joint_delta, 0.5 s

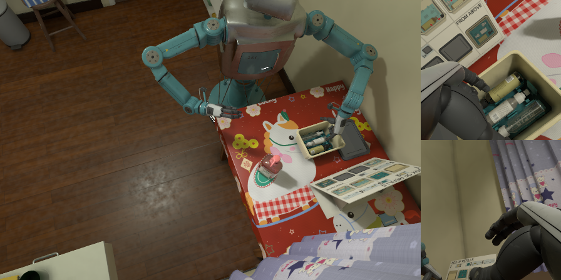R joints 94 76 -118 117 -126 -48 -118, 452 -176 976, 7 98 -17, 73 6 68, 49, tips 15 15 124, 21 78 125, 4 78 125. L joints 72 59 -62 100 70 -76 51, 534 290 827, -32 -25 -92, -92 -13 36, 66, tips 15 8 124, 15 -101 125, 6 -44 74. Torso joints 210. Base. Camera 1013 -406 2061, -37 8 -93, 14 99 3

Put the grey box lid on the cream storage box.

R500500500500500500500501t500499500i500500500 L500500500500500500500464t501475483i501526482m500500500 B500500500
